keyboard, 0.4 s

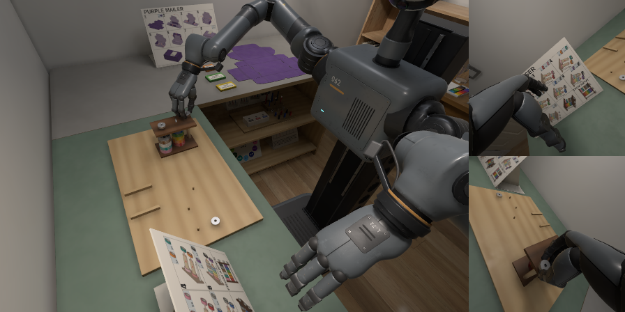R -145 517 727, 0 100 0, -55 0 -84, 17, tips 17 30 123, 25 65 124, 6 62 124, -13 42 57. L 159 391 151, 0 100 0, 90 0 44, 96, tips 17 13 122, 29 -106 123, 6 -107 125, -18 -107 121. Base. Camera 660, 4 71 70, 100 -5 0

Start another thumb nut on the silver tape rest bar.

R> d1 r1 e31 x15
